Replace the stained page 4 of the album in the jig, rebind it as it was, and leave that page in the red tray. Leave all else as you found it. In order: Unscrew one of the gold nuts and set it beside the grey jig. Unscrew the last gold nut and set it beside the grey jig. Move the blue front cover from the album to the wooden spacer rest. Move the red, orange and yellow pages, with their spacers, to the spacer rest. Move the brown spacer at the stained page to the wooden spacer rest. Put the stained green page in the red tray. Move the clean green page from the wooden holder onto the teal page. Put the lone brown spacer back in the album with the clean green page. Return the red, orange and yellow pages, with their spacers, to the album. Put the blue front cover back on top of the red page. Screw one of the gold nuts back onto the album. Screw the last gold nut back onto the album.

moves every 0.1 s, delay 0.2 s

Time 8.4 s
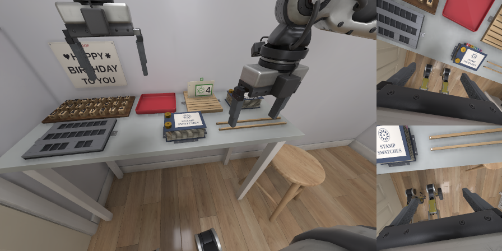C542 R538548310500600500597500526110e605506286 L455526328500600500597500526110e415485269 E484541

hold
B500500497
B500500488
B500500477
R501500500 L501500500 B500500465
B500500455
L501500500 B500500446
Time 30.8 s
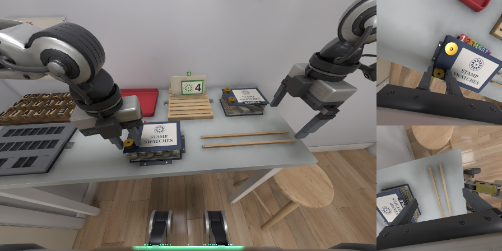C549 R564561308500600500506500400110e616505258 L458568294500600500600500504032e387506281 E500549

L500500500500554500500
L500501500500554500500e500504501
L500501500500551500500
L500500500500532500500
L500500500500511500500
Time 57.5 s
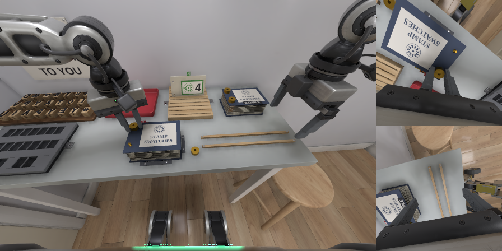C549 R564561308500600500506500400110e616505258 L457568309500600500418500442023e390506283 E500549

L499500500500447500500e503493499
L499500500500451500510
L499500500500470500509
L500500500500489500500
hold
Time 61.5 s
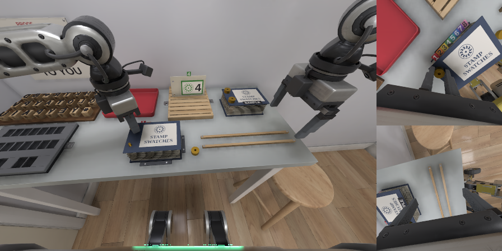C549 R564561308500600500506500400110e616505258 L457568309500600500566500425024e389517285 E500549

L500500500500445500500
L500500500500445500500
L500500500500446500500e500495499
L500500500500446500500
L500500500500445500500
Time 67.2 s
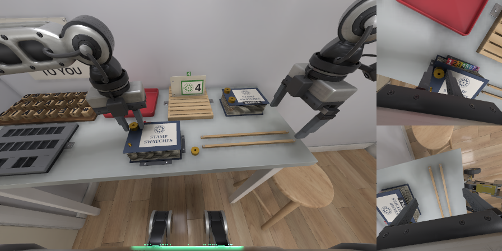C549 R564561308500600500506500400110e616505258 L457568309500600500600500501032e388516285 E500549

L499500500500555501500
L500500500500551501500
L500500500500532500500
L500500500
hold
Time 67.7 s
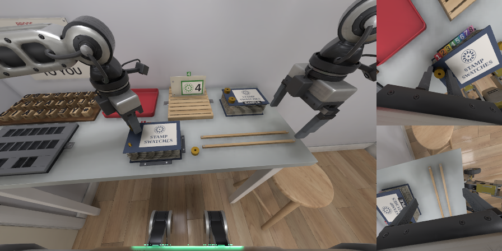C549 R564561308500600500506500400110e616505258 L457568309500600500558500419032e389518285 E500549

L500500500500500500481
hold
L500500500
hold
L500500500500496500500
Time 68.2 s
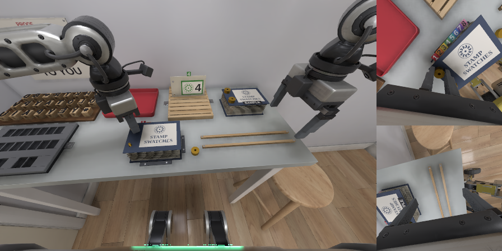C549 R564561308500600500506500400110e616505258 L457568309500600500554500416023e389518285 E500549

L500500500500477500500
L500500500500457500500e500495499
L500500500500447500500
L500500500500445500500
L500500500500446500500e500495499
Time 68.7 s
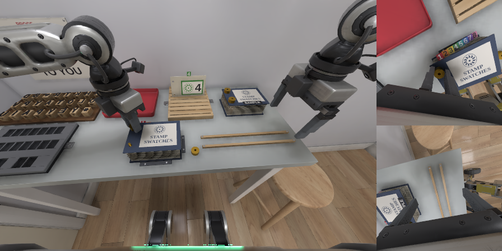C549 R564561308500600500506500400110e616505258 L457568309500600500590500456023e389516285 E500549

L500500500500446500500
L500500500500445500500
L500500500500445500500
L500500500500446500500e500494499
L500500500500446500500
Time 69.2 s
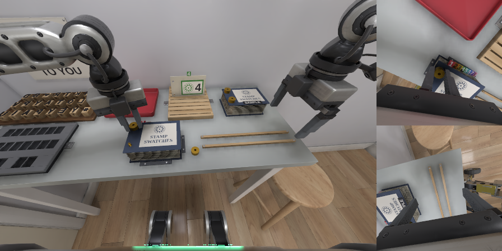C549 R564561308500600500506500400110e616505258 L457568309500600500584500554023e389515285 E500549

L500500500500445500500
L500500500500445500500
L500500500500445500500e501494499
L500500500500446500500
L500500500500446500500
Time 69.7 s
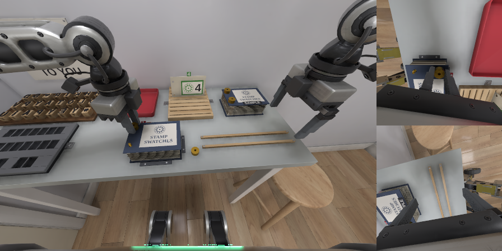C549 R564561308500600500506500400110e616505259 L457568309500600500497500600023e389512284 E500549

L500500500500445500500
L500500500500445500500e502493499
L500500500500446500500
L500500500500446500500
L500500500500445500500
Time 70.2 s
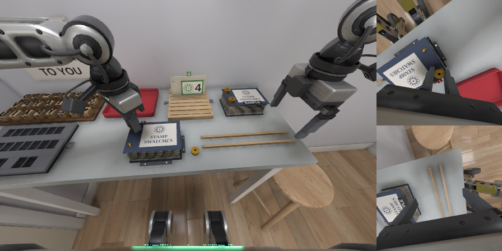C549 R564561308500600500506500400110e616505258 L457568309500600500413500549023e389509284 E500549

L500500500500445500500e502492499
L500500500500446500500
L500500500500446501500
L500500500500445500500
L500500500500445500500
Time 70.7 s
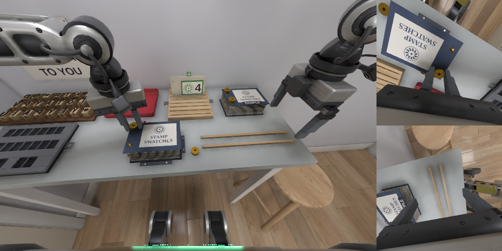C549 R564561308500600500506500400110e616505258 L457568309500600500413500451023e390507283 E500549

L500499500500446500500e503492499
L500499500500446500500
L500499500500449500510
L500500500500468500509
L500500500500488500500
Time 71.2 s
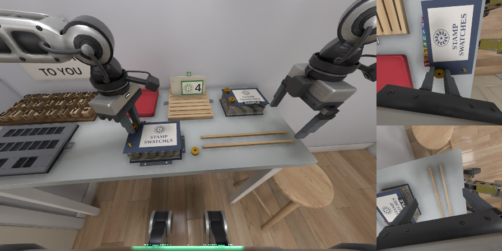C549 R564561308500600500506500400110e616505258 L457568309500600500495500400033e390504283 E500549

hold
hold
hold
L500500500500523500500
L500500500500546500500e500503501
L500500500500554500500
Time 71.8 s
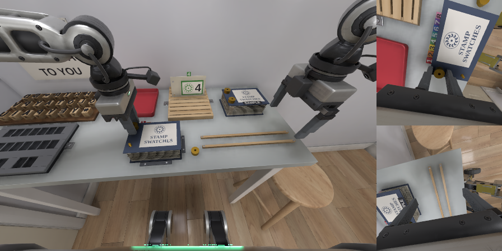C549 R564561308500600500506500400110e616505258 L457568309500600500501500400032e390504283 E500549

L500500500500555500500
L500500500500555500500
L500500500500554500500e500504501
L500500500500554500500
L500500500500555500500
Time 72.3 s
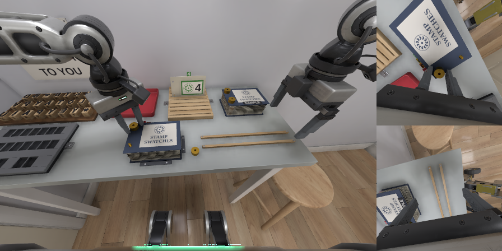C549 R564561308500600500506500400110e616505258 L457568309500600500416500446032e390507283 E500549

L500500500500555500500
L500500500500555500500e500503501
L500500500500555500500
L500500500500554500500
L500501500500554500500
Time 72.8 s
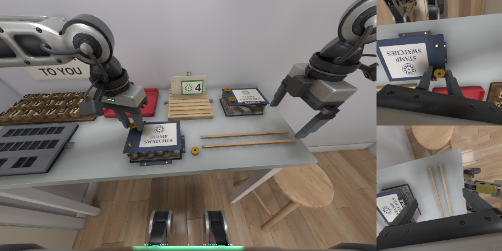C549 R564561308500600500506500400110e616505258 L457568309500600500411500545032e389510284 E500549

L500500500500555500500e499503500
L500500500500555500500
L500500500500554500500
L500500500500554500500
L500500500500555500500e499503500
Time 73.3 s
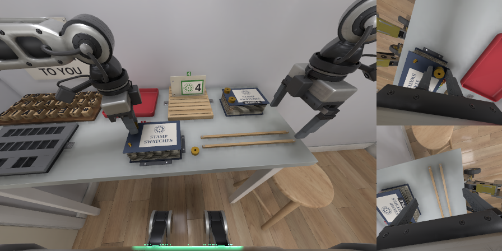C549 R564561308500600500506500400110e616505258 L457568309500600500502500600032e389512284 E500549

L500500500500555500500
L500500500500554500500
L500500500499554500500e500503501
L500500500499554500500
L500500500500555500500
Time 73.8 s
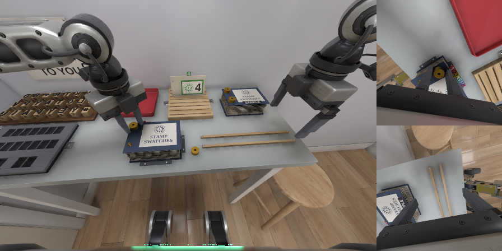C549 R564561308500600500506500400110e616505258 L457568309500600500581500558032e389514285 E500549

L500500500500555500500
L500500500500555500500e499501500
L500500500500554500500
L500500500500554500500
L500501500500551500500
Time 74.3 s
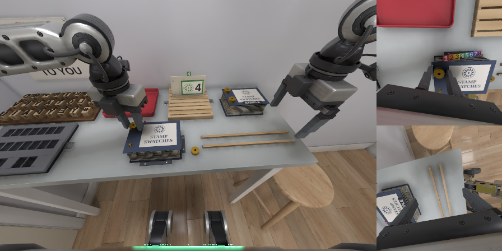C549 R564561308500600500506500400110e616505258 L457568309500600500592500460032e389516285 E500549

L500500500500532500500
L500500500500511500500
hold
L500500500500500500481
hold
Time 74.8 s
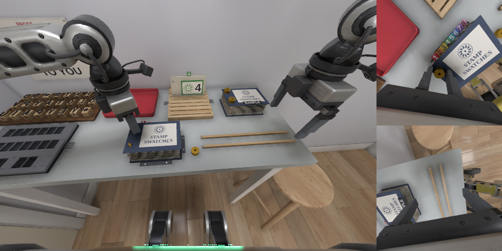C549 R564561308500600500506500400110e616505258 L457568309500600500554500416032e389518286 E500549

hold
hold
L500500500500496500500
L500500500500477500500e500495499
L500500500500457500500
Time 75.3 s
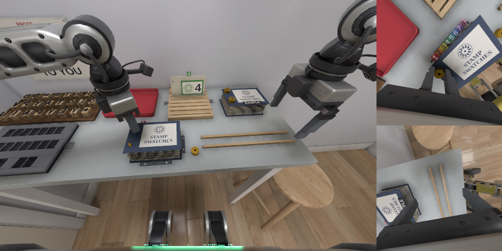C549 R564561308500600500506500400110e616505258 L457568309500600500556500417024e389518286 E500549

L500500500500447500500
L500500500500446500500
L500500500500446500500e500495499
L500500500500445500500
L500500500500445500500
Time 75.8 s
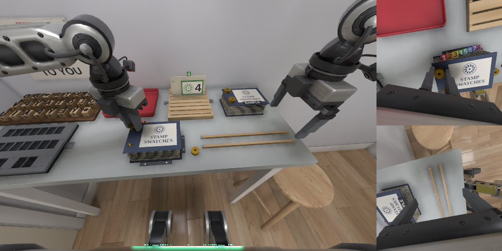C549 R564561308500600500506500400110e616505258 L457568309500600500600500495024e389516285 E500549

L500500500500446500500e500495499
L500500500500446500500
L501500500500445500500
L501500500500445500500
L500500500500445500500e501494499
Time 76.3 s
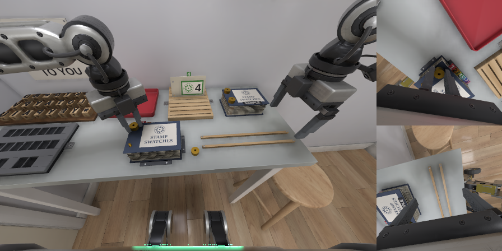C549 R564561308500600500506500400110e616505259 L457568309500600500564500577024e389514285 E500549

L500500500500446500500
L500500500500446500500
L500500500500445500500e501494499
L500500500500445500500
L500499500500445500500
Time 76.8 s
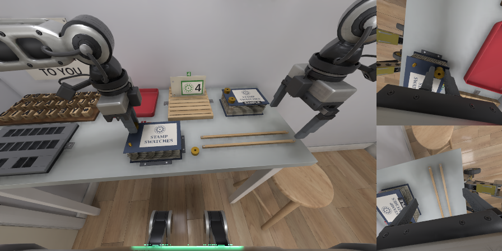C549 R564561308500600500506500400110e616505258 L457568309500600500468500595024e389511284 E500549

L500499500500446500500
L500499500500446500500e501494499
L500499500500445500500
L500499500500445500500
L500499501500446500500e502492499
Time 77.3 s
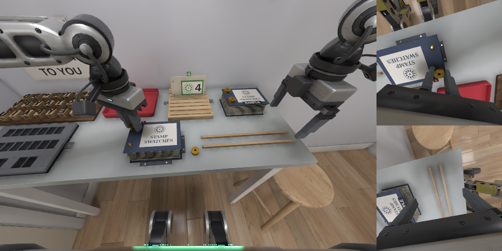C549 R564561308500600500506500400110e616505258 L457568309500600500401500511024e389509284 E500549

L500499501500446500500
L500499500500445500500
L500499500500445500500
L500499500500445500500e502492498
L500499500500445500500
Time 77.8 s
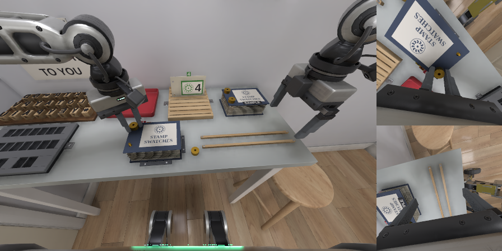C549 R564561308500600500506500400110e616505258 L457568309500600500439500420024e390506283 E500549

L500499500500450500510
L500499500500469500508
L500500500500489500500
L500501500500498500500
hold
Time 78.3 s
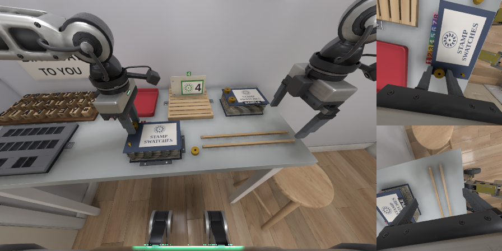C549 R564561308500600500506500400110e616505258 L457567309500600500504500400032e390503283 E500549

hold
L499500499500523500500
L499500499500546500500
L500500500500554500500e501504502
L500500500500554501500
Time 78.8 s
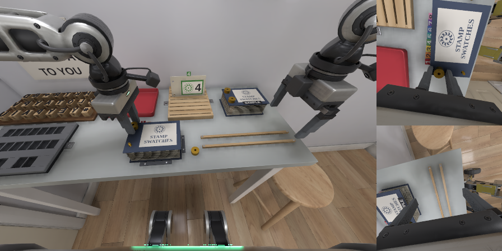C549 R564561308500600500506500400110e616505258 L457568309500600500471500404032e390505283 E500549

L500500500500554500500
L500500500500555500500
L500500500500555500500e499505501
L500500500500554500500
L500500500500554500500
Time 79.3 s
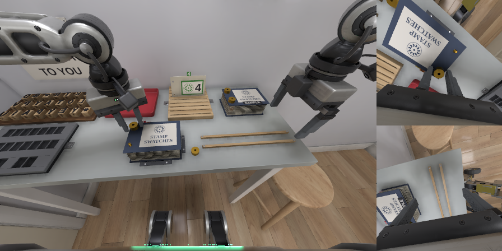C549 R564561308500600500506500400110e616505258 L457568309500600500403500475032e389507283 E500549

L500500500500554500500e499503500
L500500500500555500500
L500500500500555500500
L500500500500554500500
L500500500500554500500e499503500
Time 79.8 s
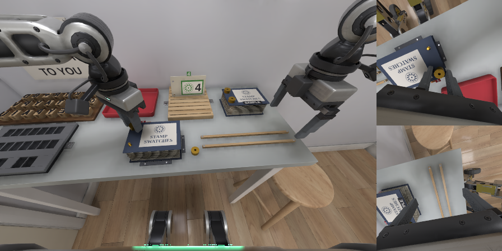C549 R564561308500600500506500400110e616505258 L457568309500600500429500570032e389510284 E500549

L500500500500554500500
L500500500500554500500
L500500500500555500500
L500500500500555500500e500503501
L500500500500554500500
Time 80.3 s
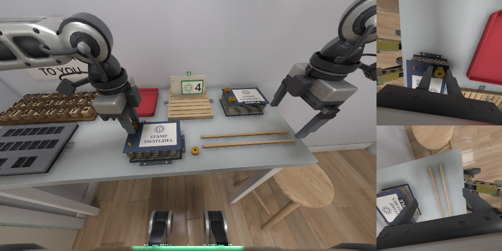C549 R564561308500600500506500400110e616505258 L457568309500600500523500597032e389513284 E500549

L500501499500554500500
L499500499500555500500
L499499500500555500500e500502500
L500500500500554500500
L501500500500554500500
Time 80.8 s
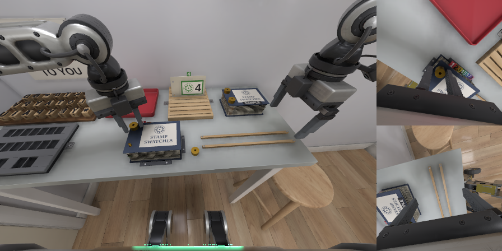C549 R564561308500600500506500400110e616505259 L456568309501600500598499521032e388515284 E500549

L500500500500554501500
L500500500500554501500e500501501
L500500500500555500500
L500500500500551500500
L500500500500532500500
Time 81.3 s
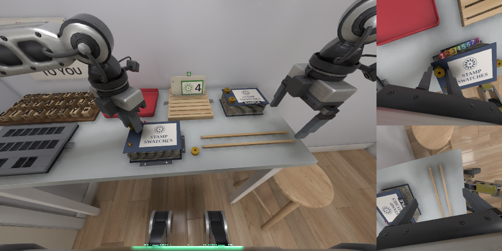C549 R564561308500600500506500400110e616505258 L456568309500600500576500435032e388517285 E500549

L500500500
hold
L500500500500500500481
hold
hold
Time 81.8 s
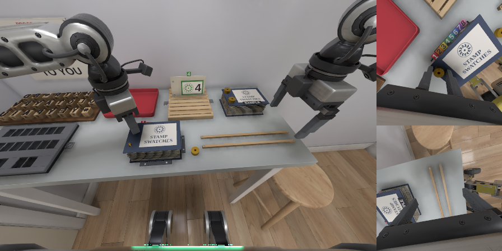C549 R564561308500600500506500400110e616505258 L456568309500600500554500416024e388518285 E500549

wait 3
L500500500500477500500
L500500500500454500500e500495499
L500500500500446500500
L500500500500446500500
L499500500500445500500e501494499
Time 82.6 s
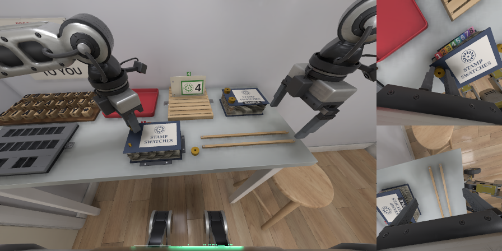C549 R564561308500600500506500400110e616505258 L457568309500600500590500456024e388517285 E500549

L499500500500445500500
L499500500500445500500
L499500500500445500500
L499500500500446500500e499495498
L499500500500446500500
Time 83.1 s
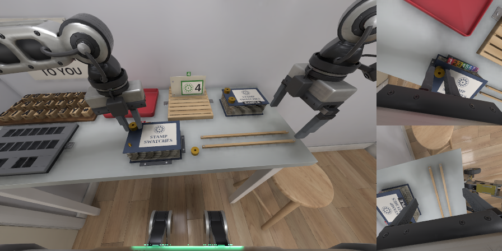C549 R564561308500600500506500400110e616505258 L457568309500600500589500545024e388515285 E500549

L499500500500445500500
L498500500500445500500
L498500500500445501500e501493499
L498500499500445501500
L498500499500446501500
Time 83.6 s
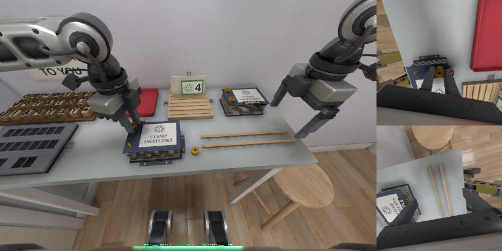C549 R564561308500600500506500400110e616505258 L457567309501600500497500600024e388512284 E500549

L498500499500446501500
L498500499500445501500e501493499
L498500499500445501500
L499500498500446501500
L499500498500446501500e501493499
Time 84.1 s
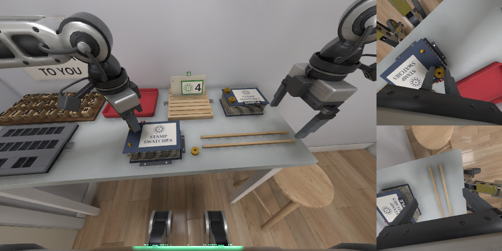C549 R564561308500600500506500400110e616505258 L457567309501600500418500558024e389509284 E500549

L499500498500445500500
L499500498499445500500
L499500498499446500500
L500500499499446500500e503492499
L500500499500446500500
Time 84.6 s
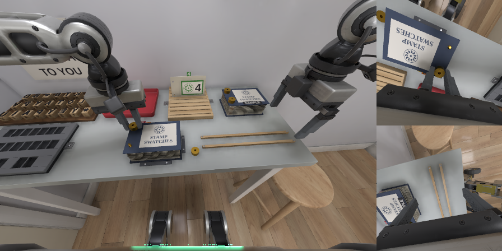C549 R564561308500600500506500400110e616505258 L456567309500600500408500460024e389507283 E500549

L500500499500445500500
L500500499500445500500
L500499499499450500500
L500497499499469500500e502493499
L500496500500489500500
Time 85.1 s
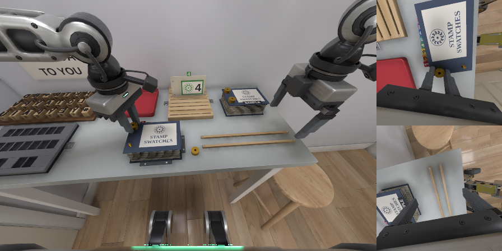C549 R564561308500600500506500400110e616505258 L456567309500600500486500401024e390504282 E500549

L500497500500498500500
L500499500
hold
hold
hold
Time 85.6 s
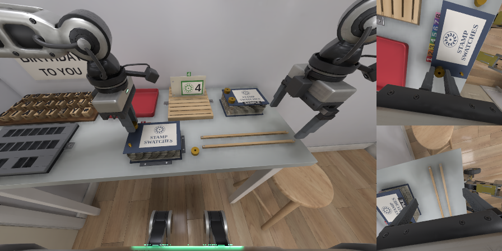C549 R564561308500600500506500400110e616505259 L456566309500600500505500400024e390502282 E500549

L501494500500508500500
L504490501500518500500
L515492502500530500500
L527497502500541500500
L534500503500545500500
L535500503500546500500
